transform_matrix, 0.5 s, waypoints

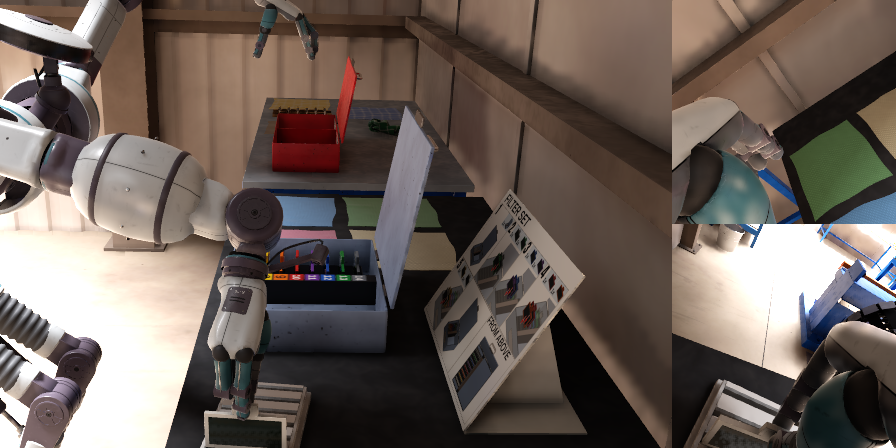R 666 -849 953, 0 -4 -100, -25 -97 4, 0, tips 21 47 153, 25 68 155, 9 55 79. L 686 307 1282, 0 0 -100, -100 0 0, 119, tips 21 13 152, 30 -130 154, 6 -130 154. Base. Camera 745 -1747 1535, 4 94 -34, 100 -3 3
right matrix: 0.968 -0.252 0.000 0.666 -0.252 -0.967 -0.039 -0.849 0.010 0.037 -0.999 0.953; gripper: 0.000; thumb: 0.021 0.047 0.153; index: 0.025 0.068 0.155; middle: 0.009 0.055 0.079
left matrix: 0.001 -1.000 0.000 0.686 -1.000 -0.001 -0.001 0.307 0.001 0.000 -1.000 1.282; gripper: 0.119; thumb: 0.021 0.013 0.152; index: 0.030 -0.130 0.154; middle: 0.006 -0.130 0.154
base: 0.000 0.000 0.000

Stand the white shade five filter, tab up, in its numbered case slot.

right matrix: 0.970 -0.242 -0.006 0.665 -0.242 -0.969 -0.039 -0.841 0.003 0.039 -0.999 1.040; thumb: 0.023 0.063 0.147; index: 0.027 0.052 0.149; middle: 0.009 0.055 0.078
